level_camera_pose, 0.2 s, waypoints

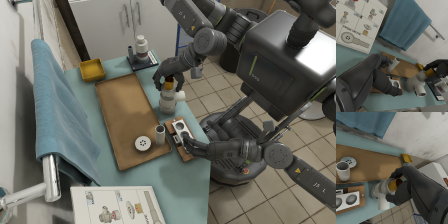R 21 496 447, 0 100 -1, -97 0 23, 45, tips 12 17 124, 23 77 125, 5 77 125, -10 43 56, -22 42 51. L 117 518 286, -54 34 77, 82 0 57, 85, tips 15 3 124, 21 -96 126, 4 -97 126, -13 -97 122, -28 -97 106. Base. Camera 1392, 3 82 57, 100 -4 0
R505624362500600499403500523045t500500500i500500500m500500500r500500500l500500500 L529629321446534577582500557085t500500500i500500500m500500500r500500500l500500500 B500500500

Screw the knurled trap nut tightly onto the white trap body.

R505626362500600500425500566030t507541486i498478495m500479494 Lt500501500i500499500
